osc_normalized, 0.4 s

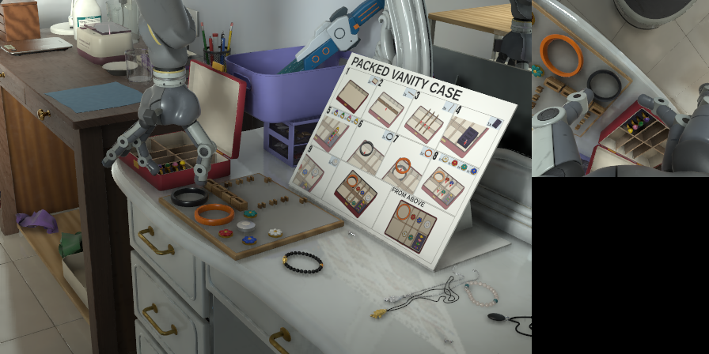R 503 232 68, 0 0 -100, -72 70 0, 75, tips 0 -59 176, 30 124 157, 0 40 170, -30 124 157. Camera 101 -1038 613, 39 83 -39, 91 -42 2

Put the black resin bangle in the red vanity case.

[0.000, 0.000, 0.000, 0.000, 0.000, 0.000, 0.44, 0.000, 0.079, -0.071, 0.000, 0.000, 0.000, 0.000, -0.089, -0.015, 0.000, 0.000, 0.000]
